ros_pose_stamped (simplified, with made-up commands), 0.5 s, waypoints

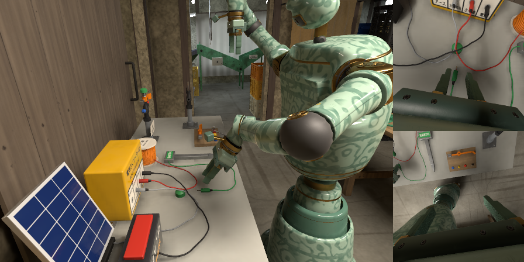R 308 -272 433, 0 0 -100, 0 -100 0, 110. L 493 129 60, 58 -6 -82, -9 -100 1, 34. Base. Camera 571 813 499, -7 -93 -37, -100 9 -4
right_pose: {position: {x: 0.3079, y: -0.2724, z: 0.4329}, orientation: {x: -1.000, y: 0.001, z: 0.000, w: 0.001}}
right_gripper: {position: 0.1100}
left_pose: {position: {x: 0.4933, y: 0.1289, z: 0.0602}, orientation: {x: 0.952, y: -0.041, z: 0.303, w: 0.017}}
left_gripper: {position: 0.0336}
base: {forward: 0.0000, left: 0.0000, turn_left: 0.000}

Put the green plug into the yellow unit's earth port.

right_pose: {position: {x: 0.3084, y: -0.2726, z: 0.4327}, orientation: {x: -1.000, y: 0.001, z: 0.000, w: 0.001}}
left_pose: {position: {x: 0.4836, y: 0.1327, z: 0.0567}, orientation: {x: 0.952, y: -0.046, z: 0.303, w: 0.015}}
